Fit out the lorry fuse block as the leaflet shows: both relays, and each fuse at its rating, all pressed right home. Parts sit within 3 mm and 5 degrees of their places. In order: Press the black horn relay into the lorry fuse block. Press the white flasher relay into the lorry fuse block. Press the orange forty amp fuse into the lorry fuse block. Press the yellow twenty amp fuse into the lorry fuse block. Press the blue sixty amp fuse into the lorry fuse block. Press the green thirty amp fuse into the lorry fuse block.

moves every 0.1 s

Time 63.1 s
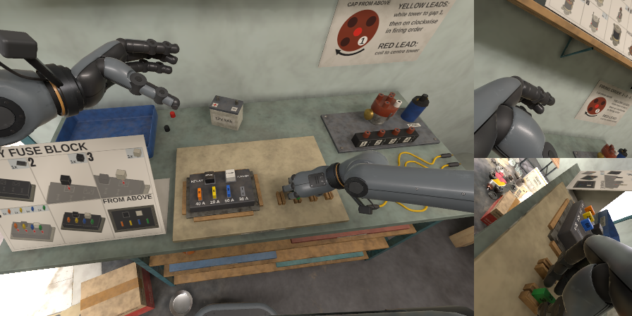C553 R548656331496593535401500488018t517529623i525563625m506563624r487540566e624557269 L474557332589541519517509402096t517513622i529394623m506393625r482393621e395601248 E498553

R500505500m500496500
Rt500504500i500495500m500495500
Rt500503500i500495500m500495500
Rt500503500i500495500m500495500
Rt500504500i499494500m500495500
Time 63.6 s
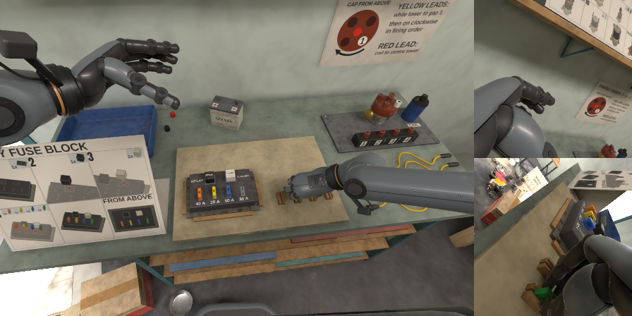C553 R548656332496593536401500488007t517533624i524557625m506557625r487540566e624558269 L474557332589540519517509402096t517513622i529394623m506393625r482393621e395602248 E498553

Rt500501500i500498499m500499500
Rt501513496i499493497m500495497r500500499
R501499500t503526489i499487494m500489493r500500497
R501490500t505534483i499482492m500485491
R499478500r500500497
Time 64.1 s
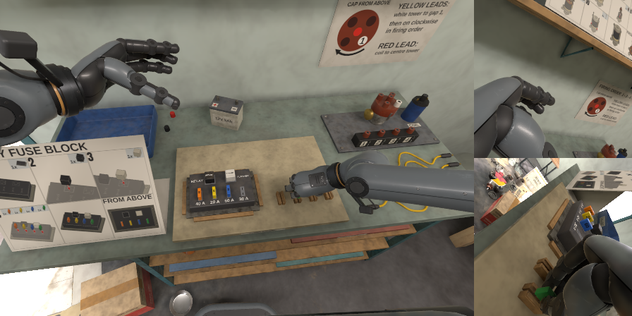C553 R548653331496593536401500488003t517536623i524556625m506555624r487540564e624557268 L474557332589540519517509402096t517513622i529394623m506393625r482393621e394602248 E498553

R495467500i498481491m500484491r500500497
R488463500500499501500r500500497
R472474500499499501500r500500497
R457487500499499501500e492510519
R449497500t504529486i499482492m500486492r500501497
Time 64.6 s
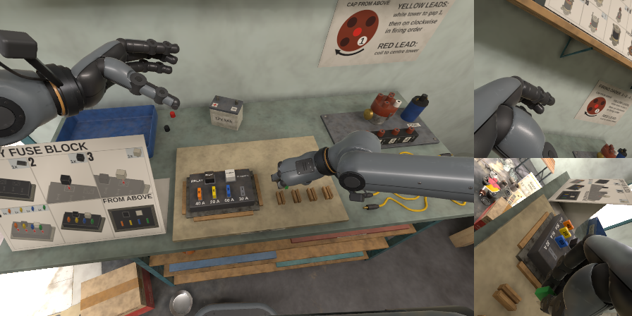C553 R534640332494594535401499487003t517536623i524556625m506555624r487540559e623553271 L474557332589540520517509402096t517513622i529394623m506393625r482393621e394602248 E498553

R447502500500499502500t503522491i499486494m500489495
R448505499500499502500t503524490i499485494m500488494
R452507499500499502500t504528488i499483493m500486493r500501499
R463507499t504531486i498481492m500485492
R474506500t505532484i498481491m500484491r500501499
